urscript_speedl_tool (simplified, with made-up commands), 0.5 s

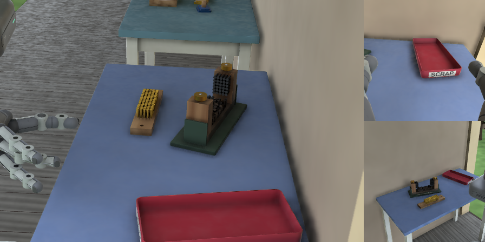R -224 568 995, 100 7 -4, -4 -2 -100, 139, tips 0 -83 177, 30 125 157, 0 79 179, -30 125 157. Camera 729, 2 46 89, 100 -4 0

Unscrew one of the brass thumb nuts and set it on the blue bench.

speedl(in_tool([0.000, 0.000, 0.000, 0.00, 0.00, 0.00]), a=5)
rq_move(79)
set_thumb([0.000, 0.021, 0.001])
set_index([0.000, 0.000, 0.000])
set_middle([0.000, -0.039, 0.000])
set_ring([0.000, 0.000, 0.000])
